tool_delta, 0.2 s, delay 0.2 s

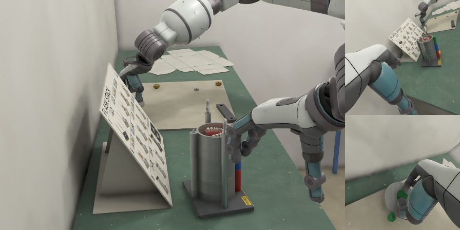R -169 561 1604, 1 100 0, -58 1 82, 9, tips 25 36 134, 26 76 136, 9 55 79. L 154 359 669, -4 97 23, 69 19 -70, 119, tips 22 14 152, 30 -130 154, 6 -130 154. Base. Camera 620, -1 36 93, 100 4 0

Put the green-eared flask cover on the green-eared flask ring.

R501494457500500498491t501513495i502488494m500500500 L500500499 B500500500
